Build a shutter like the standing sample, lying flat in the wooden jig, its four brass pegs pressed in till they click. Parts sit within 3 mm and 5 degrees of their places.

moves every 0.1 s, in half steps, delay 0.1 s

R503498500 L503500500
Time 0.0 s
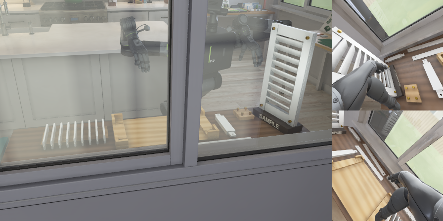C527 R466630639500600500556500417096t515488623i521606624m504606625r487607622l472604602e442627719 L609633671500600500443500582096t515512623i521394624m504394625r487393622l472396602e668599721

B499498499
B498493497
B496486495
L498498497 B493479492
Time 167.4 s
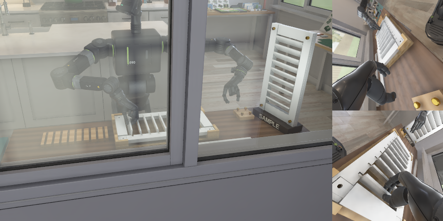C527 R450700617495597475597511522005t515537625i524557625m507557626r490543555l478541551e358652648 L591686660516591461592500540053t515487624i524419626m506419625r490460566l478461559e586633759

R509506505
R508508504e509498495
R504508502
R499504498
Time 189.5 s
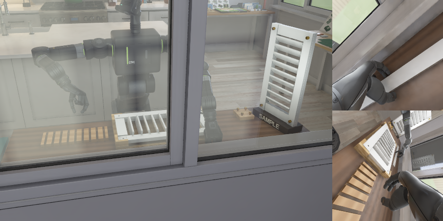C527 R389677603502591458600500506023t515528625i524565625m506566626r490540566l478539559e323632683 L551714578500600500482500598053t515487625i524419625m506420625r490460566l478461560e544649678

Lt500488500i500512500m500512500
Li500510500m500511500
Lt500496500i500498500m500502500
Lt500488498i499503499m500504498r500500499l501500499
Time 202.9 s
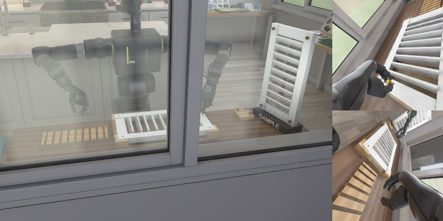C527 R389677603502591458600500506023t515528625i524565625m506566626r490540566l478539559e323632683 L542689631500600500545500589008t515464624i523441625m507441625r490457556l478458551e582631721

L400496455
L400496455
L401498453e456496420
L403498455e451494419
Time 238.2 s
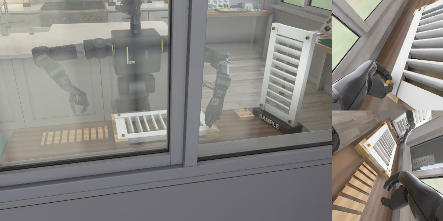C527 R389677603502591458600500506023t515528625i524565625m506566626r490540566l478539559e323632683 L555697612500600500545500589009t514465624i523441625m507442625r490458558l478459552e576642710

hold
hold
L500498503t500494498
hold
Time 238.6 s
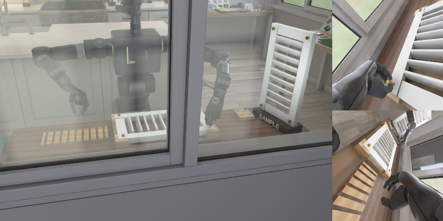C527 R389677603502591458600500506023t515528625i524565625m506566626r490540566l478539559e323632683 L555696612500600499545500589008t515465624i524441625m506442625r490457557l478459552e576641710

L500496503
L500490503497500500500
L500484503496500501500
L501486504496500501500
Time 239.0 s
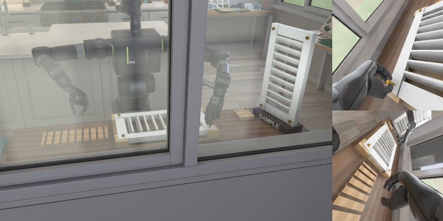C527 R389677603502591458600500506023t515528625i524565625m506566626r490540566l478539559e323632683 L555695612500600498545501589009t515465624i524441625m506442625r490457557l478459552e577641710

L502494503496500501500
L502498503496500501500
hold
hold
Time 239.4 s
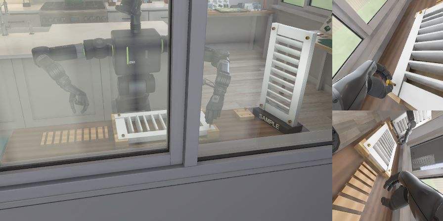C527 R389677603502591458600500506023t515528625i524565625m506566626r490540566l478539559e323632683 L555694612499600496545504589009t515465624i524441625m506442625r490457557l478459552e578641712

hold
hold
hold
L500498503
L501498504
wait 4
L501502502503500500500
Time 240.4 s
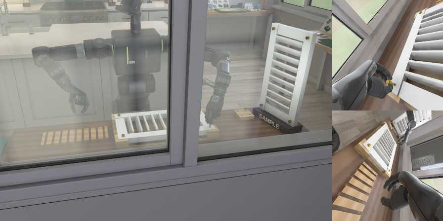C527 R389677603502591458600500506023t515528625i524565625m506566626r490540566l478539559e323632683 L555694613499600496545504589009t515465624i524441625m506442625r490457557l478459552e578641712

L501506502
L498508501
L501508502
L501508502
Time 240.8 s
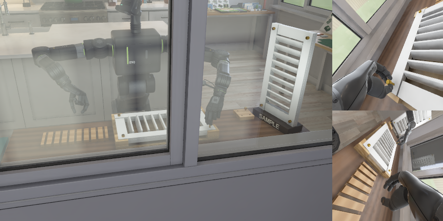C527 R389677603502591458600500506023t515528625i524565625m506566626r490540566l478539559e323632683 L555695613499600497545503589009t515465624i524441625m506442625r490457557l478459552e577642711

L501506502
L500502503
hold
hold
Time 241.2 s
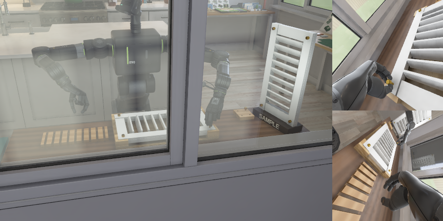C527 R389677603502591458600500506023t515528625i524565625m506566626r490540566l478539559e323632683 L555697613499600497545503589009t515465624i524441625m506442625r490457557l478459552e577642711

Lt500495499i500502500m500503499
Lt500498500i500501500m500501500
Lt500501500i500499500m500499500
hold
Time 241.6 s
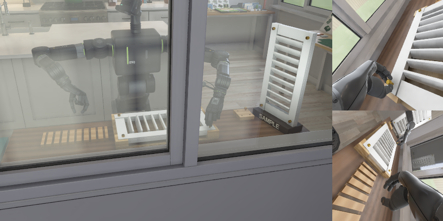C527 R389677603502591458600500506023t515528625i524565625m506566626r490540566l478539559e323632683 L555697613499600497545503589010t515466624i524441625m506442626r490457557l478459552e577642711

Lt500502500i500498500m500498500
Lt500502500i500497500m500498500
Lt500504500i500496500m500496500
Li500498500m500495500r500501502l500500502
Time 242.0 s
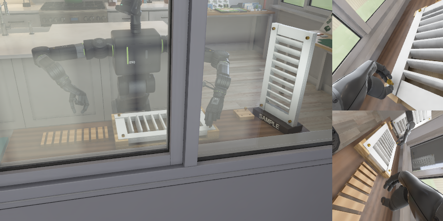C527 R389677603502591458600500506023t515528625i524565625m506566626r490540566l478539559e323632683 L555697613499600497545503589015t515468624i524438625m506439626r490457557l478459552e577642711

Li500498500r500502504
Lr500501503l501502505
Lr501502504
L501496502t500501500r501502503l500500503
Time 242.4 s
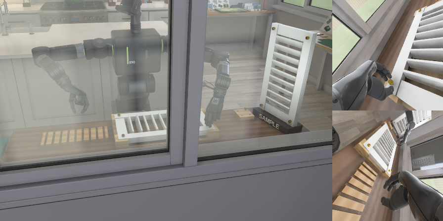C527 R389677603502591458600500506023t515528625i524565625m506566626r490540566l478539559e323632683 L555697613499600497545503589021t515471624i524435625m506435626r490459562l479461557e577642711

L501494502r500501503l500500502
L501480502503500500500l500500502
L499466498507500499500r500500502
L491470482r500499501
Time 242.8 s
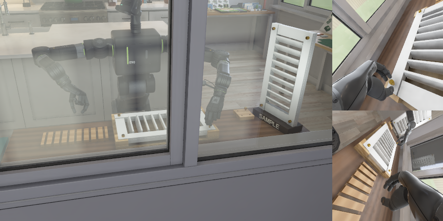C527 R390677603502591458600500506023t515528625i524565625m506566626r490540566l478539559e323632683 L555693612499600499545501590022t514471624i524435625m506435626r490461565l478461559e577641710

L483486465r500499501
L485506471
L494520489r500500501
L502524503
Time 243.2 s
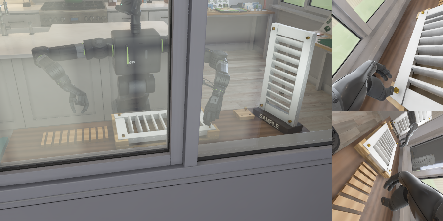C527 R389677603502591458600500506023t515528625i524565625m506566626r490540566l478539559e323632683 L552694607500600500545500589021t515471624i524435625m506435626r490460566l478461559e573641705

L505520506
L506524508
L506530508t501502501
L505534506
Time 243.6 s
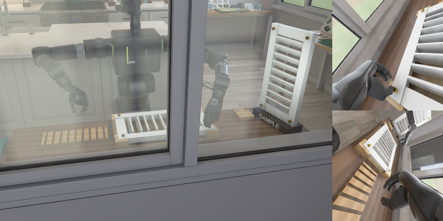C527 R389677603502591458600500506023t515528625i524565625m506566626r490540566l478539559e323632683 L553695608500600500545501590020t514469623i524435625m506435626r490460566l478461559e573642705

L505534506t501503502e501506504
L502526506t501504502
hold
Lt501505501
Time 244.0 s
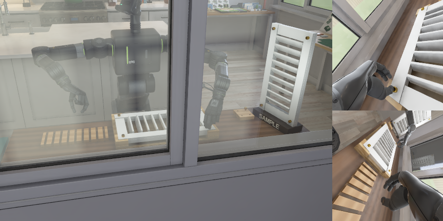C527 R389677604502591458600500506023t515528625i524565625m506566626r490540566l478539559e323632683 L553697608500600499545501590019t514469624i524435625m506435626r490460566l478461559e573642705

Lt502506501
L504526505t502507501i500499500
L502510506
L505492509t502507502
L520472525500498500500t503508502
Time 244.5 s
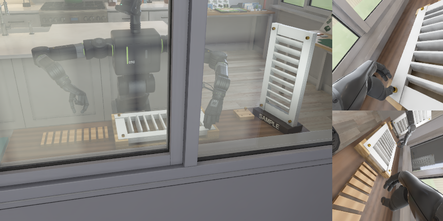C527 R389677603502591458600500506023t515528625i524565625m506566626r490540566l478539559e323632683 L553697608500600500545500589021t514470624i524434625m506435626r490460566l478461559e573642705

L535456544498494501500t501504501
L552466566498492501500t499498499
L564486580498490501500t499496499
L573498585500488500500t499496499
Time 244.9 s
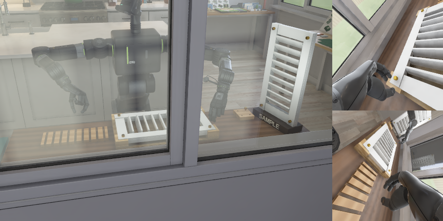C527 R389677603502591458600500506023t515528625i524565625m506566626r490540566l478539559e323632683 L562691618500600500541500591026t516475625i524434625m506435626r490460566l478461559e579639714

L572502584500488500500
L569502583501490502500e520484583
L570500585501490502500
L570500585500490500500
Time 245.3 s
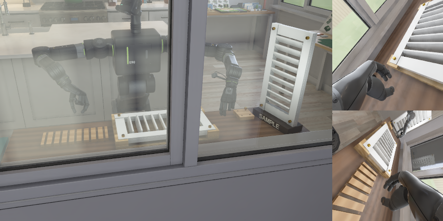C527 R390677603502591458600500506023t515528625i524565625m506566626r490540566l478539559e323632683 L578691636500600500533500594023t515472624i524434625m506435626r490460566l478461559e585637733

L570500585500490500500
L569500583500488500500
L569502583501488502500
L569502583503490500500
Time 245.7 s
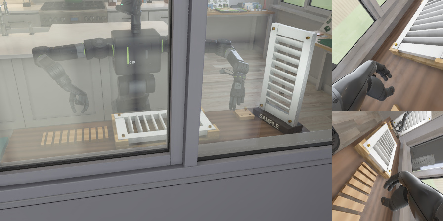C527 R390677603502591458600500506023t515528625i524565625m506566626r490540566l478539559e323632683 L593692654500600499525501597023t515472624i524434625m506435626r490460566l478461559e586635750

L570500582502490499500
L569500580500488500500
L569504583500488500500
L560518572500490500500
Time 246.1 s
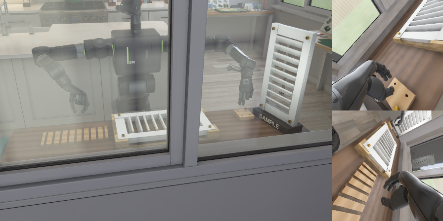C527 R390677603502591458600500506023t515528625i524565625m506566626r490540566l478539559e323632683 L610692673500600499516501599023t515472624i524434625m506435626r490460566l478461559e585630766

L550536560500492500500
L530544535
L511540514
L500524500
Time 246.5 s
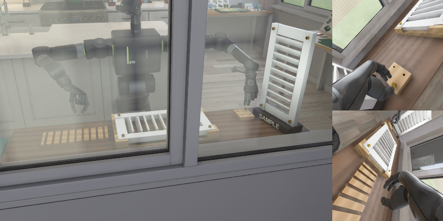C527 R390677603502591458600500506023t515528625i524565625m506566626r490540566l478539559e323632683 L617700682500600499512501599023t515472624i524434625m506435626r490460566l478461559e584629768

hold
hold
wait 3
L500498497
hold
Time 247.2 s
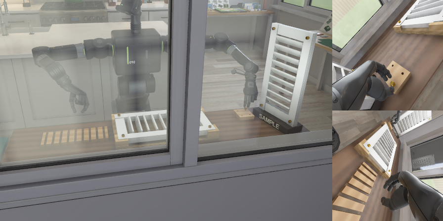C527 R390677603502591458600500506023t515528625i524565625m506566626r490540566l478539559e323632683 L617702682500600499512501599023t515472624i524434625m506435626r490460566l478461559e584630768

hold
hold
L499514498t500495500i500504501m500506500
L500530500
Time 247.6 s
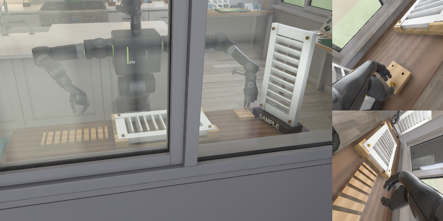C527 R390677603502591458600500506023t515528625i524565625m506566626r490540566l478539559e323632683 L617702681500600499512501599022t515472624i524434625m506435626r490460566l478461559e584630767

L498532501t500495500i500505500m500506500
L499520498t500496500i500507500m500505500
L499510498t500496500
Lt500499499i499501499m500501499
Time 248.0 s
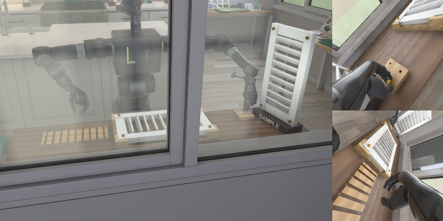C527 R390677603502591458600500506023t515528625i524565625m506566626r490540566l478539559e323632683 L617708681500600499512501599010t515467625i524442626m506443626r490460566l478461559e585631766

L498502501t500494498i499501498m500502498r500500499l501500499
Lt501490497i499503498m500504498r500500497l501500497
hold
Li499504499r500500497l501500497
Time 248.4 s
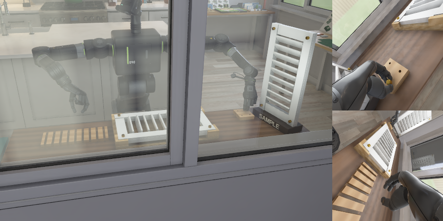C527 R390677603502591458600500506023t515528625i524565625m506566626r490540566l478539559e323632683 L617708682500600499512501599008t515466624i524441625m506443625r490460564l479461557e585631766

L499496498r500500497
L499490498r500500497l500500498
L499476498r500500497l500500498
L499460498
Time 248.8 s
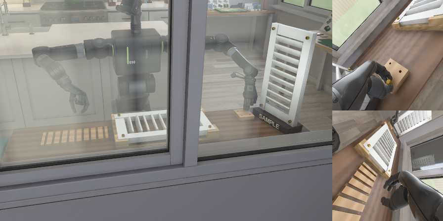C527 R390677603502591458600500506023t515528625i524565625m506566626r490540566l478539559e323632683 L617706682500600499512501599008t515465624i524441625m506443625r491460560l479461554e585631766

L490440497r500499497l500499498
L476432496501502502500
L442446488500508500500
L408472481500512500500r499499499l500499499
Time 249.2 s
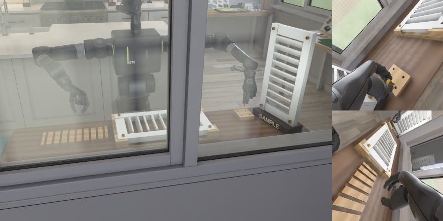C527 R390677603502591458600500506023t515528625i524565625m506566626r490540566l478539559e323632683 L611694680500600499515501599008t516465624i524441625m506443625r491460558l479460552e583628771

L393488478500514500500
L389492476501514502500
L389494476501516502500m500505498r500499499l500499499
L389496476500516500500
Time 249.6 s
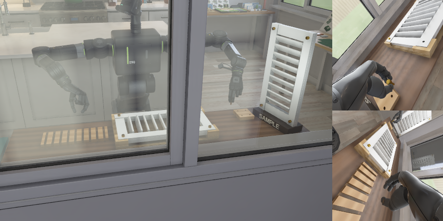C527 R390677603502591458600500506023t515528625i524565625m506566626r490540566l478539559e323632683 L588692676500600500525500597008t516465624i524441625m506443625r490459557l478458551e583627772

L389494476500516500500
L389494476498514501500
L389494476500514503500
L390496478501516502500
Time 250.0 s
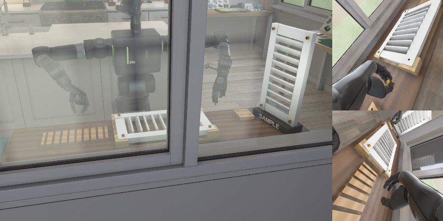C527 R390677603502591458600500506023t515528625i524565625m506566626r490540566l478539559e323632683 L564691671500600500536500593008t516465624i524441625m506443625r490458556l478458551e584629768

L396494478500514500500
L404496479500512500500
L433508487498510501500e507512461
L461518493t499491497r500499500
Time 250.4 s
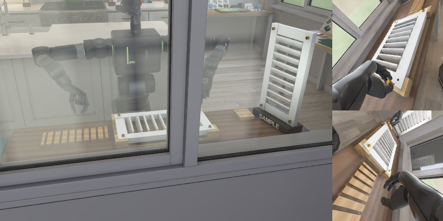C527 R389677603502591458600500506023t515528625i524565625m506566626r490540566l478539559e323632683 L545691668500600500544500590008t516465624i524441625m506443625r490458556l478458551e585632762

L485512497
L496506501501502502500
hold
L502500499500500500500
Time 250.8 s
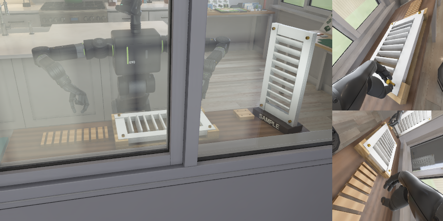C527 R389677603502591458600500506023t515528625i524565625m506566626r490540566l478539559e323632683 L542693667499600500545500589008t515465624i524441625m506443625r490457556l478458551e586633758

hold
hold
L501498502
hold
L503500500498500501500
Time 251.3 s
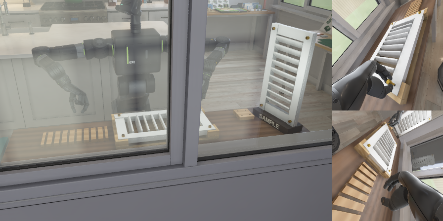C527 R389677603502591458600500506023t515528625i524565625m506566626r490540566l478539559e323632683 L542693667499600500545500589008t515465624i524441625m506443625r490457556l478458551e586633758

L503506500494500502500
L503510500
L501508502
L500508500498500501500
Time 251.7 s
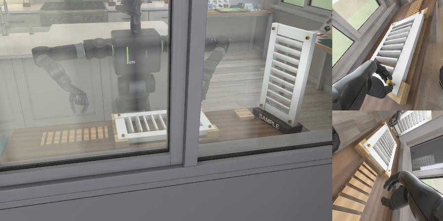C527 R389677603502591458600500506023t515528625i524565625m506566626r490540566l478539559e323632683 L542695667498600497545503589008t515465624i524441625m506443625r490457556l478458551e586633759

L500510500
L502510499
L502508499
L500506500
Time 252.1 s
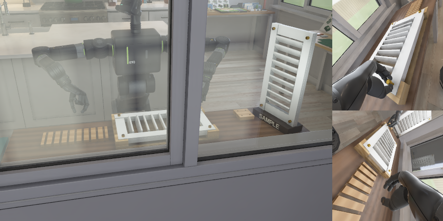C527 R389677603502591458600500506023t515528625i524565625m506566626r490540566l478539559e323632683 L543697667498600497545504589008t515465624i524441625m506443625r490457556l478458551e586633759

hold
Lt501492498
hold
hold
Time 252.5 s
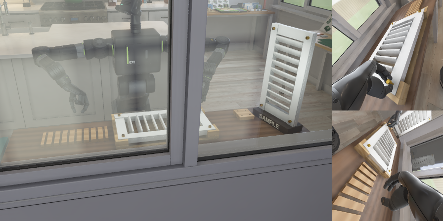C527 R389677603502591458600500506023t515528625i524565625m506566626r490540566l478539559e323632683 L542697667498600497545504589008t515465624i524441625m506443625r490457556l478458551e586634759

Lt500496499i500502500m500502499
Lt499500500i500499500m500500501
Lt500501500m500499500
Lt500501500i500498500m500498500
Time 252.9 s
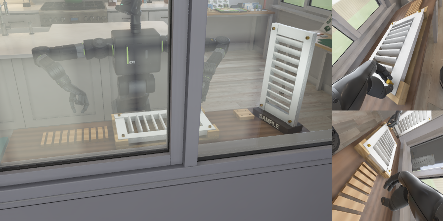C527 R389677603502591458600500506023t515528625i524565625m506566626r490540566l478539559e323632683 L542697667498600497545504589010t515467624i524440625m506442626r490457556l478458551e586634759

Lt500502500i500498500m500498500
Lt500503500i500497500m500497500
Lt500505500i500496500m500494500r500501502l501502502
Lt500503500r500502506l500501503
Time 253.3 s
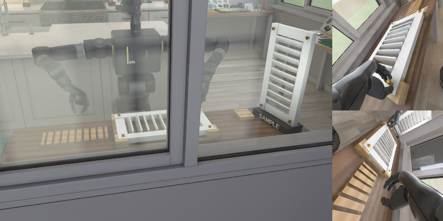C527 R389677603502591458600500506023t515528625i524565625m506566626r490540566l478539559e323632683 L542698667498600497545504589016t515469624i524437625m506439626r490457556l478458551e586634759

Ll501502506
Ll500501504
Lr500500502
L500496500r500500502l500500502
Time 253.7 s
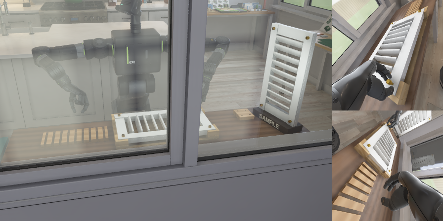C527 R389677603502591458600500506023t515528625i524565625m506566626r490540566l478539559e323632683 L542698667498600497545504589022t515471624i524435626m506435626r490459562l478460557e586634759

L500486500502500499500r500500502
L502466499506500498500r500500502
L496462488506500498500r500500502l500500501
L485478468
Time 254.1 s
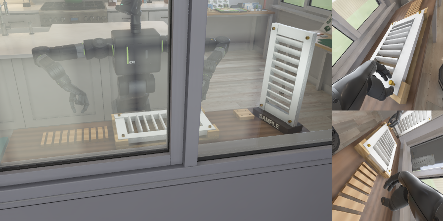C527 R389677603502591458600500506023t515528625i524565625m506566626r490540566l478539559e323632683 L543693667499600499545501589022t515472624i524435626m506435626r490459565l478460558e586633759

L483500465
L492516481l501500501
L500524497
L504524505
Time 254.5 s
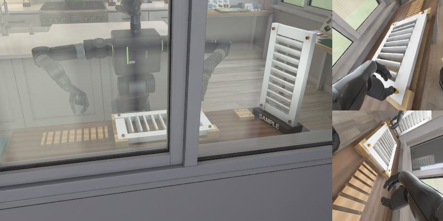C527 R389677603502591458600500506023t515528625i524565625m506566626r490540566l478539559e323632683 L540694662499600500545501589021t515470624i524435626m506435626r490459566l479461559e586636752

L505524506t500502501
L505528506
L507532505t500504501
L505532503
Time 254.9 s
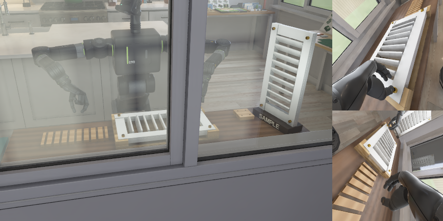C527 R389677604502591458600500506023t515528625i524565625m506566626r490540566l478539559e323632683 L540697662500600499545501589019t515469624i524435626m506435626r490459566l479460560e586636752

L504526505
L504526505t500505502
L504526505
Lt500506502
Lt500507502
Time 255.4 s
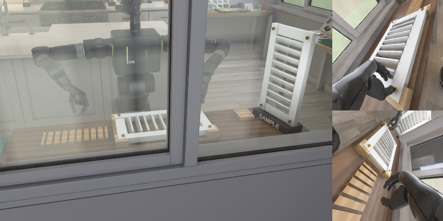C527 R389677604502591458600500506023t515528625i524565625m506566626r490540566l478539559e323632683 L541697662500600499545501589019t515469624i524435626m506435626r490459566l479460560e586636752

L504516505t500512502i500496500m500496500
L504498505t500513502
L510482487500502500500t500515502
L516470456498506501500t500512501
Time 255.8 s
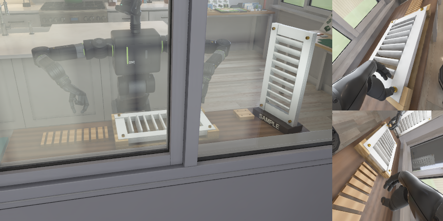C527 R389677603502591458600500506023t515528625i524565625m506566626r490540566l478539559e323632683 L541697662500600501545499589031t515477625i524431626m506431626r490459566l479460560e586636752

L523472426498508501500t500498499
L528488404500510500500t500494499e495516414
L523510407499510498500t500493499e491516415
L508534433499506498500
